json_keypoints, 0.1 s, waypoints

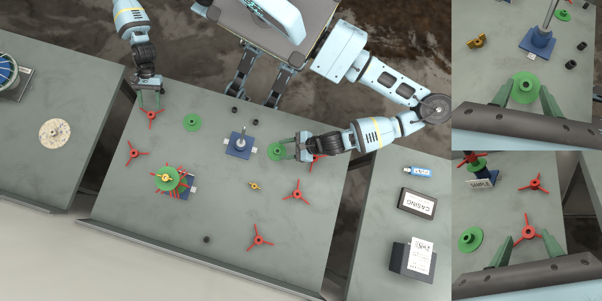R 491 -284 858, 62 34 -71, 48 -88 0, 58. L 363 271 842, 35 -62 -71, -87 -49 0, 53. Camera 686 201 1960, -18 -11 -98, -53 85 0
{"right": {"points": [416.7, -324.5, 942.4, 472.6, -249.9, 857.6, 510.0, -317.9, 857.9]}, "left": {"points": [321.2, 345.2, 927.1, 331.3, 253.4, 842.2, 394.7, 289.4, 842.2]}}

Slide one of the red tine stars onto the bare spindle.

{"right": {"points": [416.9, -324.7, 942.8, 472.7, -249.9, 858.0, 510.3, -317.8, 858.3]}, "left": {"points": [327.1, 334.3, 913.3, 337.8, 242.8, 828.2, 401.0, 279.2, 828.2]}}
